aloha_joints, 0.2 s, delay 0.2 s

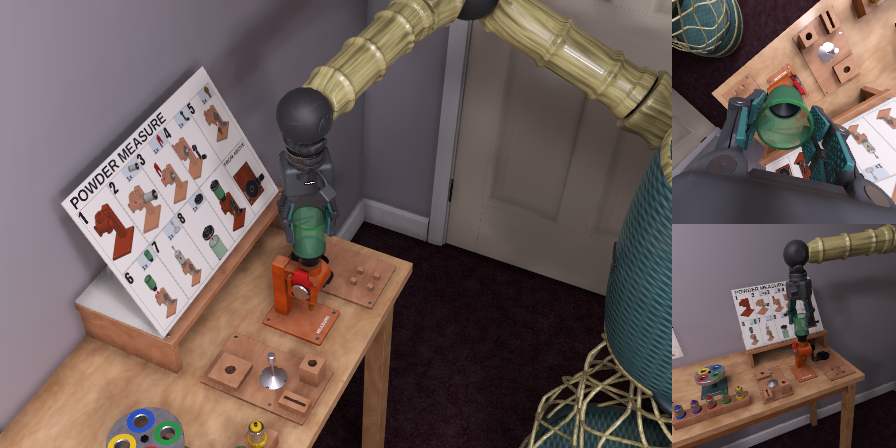R joints 116 11 80 85 116 89 -46, 728 151 259, 0 -1 -100, 90 44 0, 57. Torso joints 549. Base. Camera 414 1183 1320, 18 -69 -70, -97 -25 0
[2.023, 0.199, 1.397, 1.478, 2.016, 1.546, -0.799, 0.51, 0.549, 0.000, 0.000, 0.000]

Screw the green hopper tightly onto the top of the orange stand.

[2.018, 0.203, 1.398, 1.476, 2.016, 1.540, -0.803, 0.64, 0.549, 0.000, 0.000, 0.000]
